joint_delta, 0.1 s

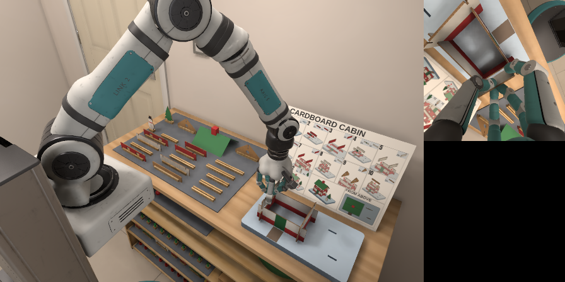R joints 37 38 107 0 35 -122, 469 -310 918, 0 -1 -100, 8 100 -1, 2, tips 0 -6 145, 41 -13 147, 7 8 145, -6 8 145, -41 -13 147. Torso joints 760. Base. Camera -161 -499 1577, 67 45 -59, 55 -84 -1

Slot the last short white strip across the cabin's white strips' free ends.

R506504494521509481498t500509494i500500500m495494496r505494496l500500500 B500500500
